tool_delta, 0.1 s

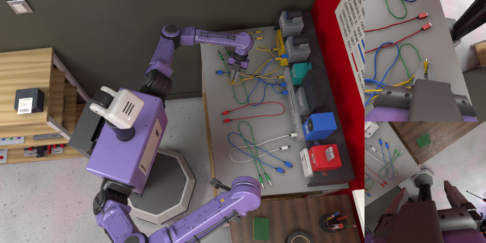R 112 1092 126, 0 100 0, -31 0 -95, 94. L 163 1448 768, -18 87 -47, -93 0 37, 10. Base. Camera 1528, -6 93 36, 100 7 0

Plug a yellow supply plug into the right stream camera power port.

R500500500500500500500 L498495457519501467495 B500500500
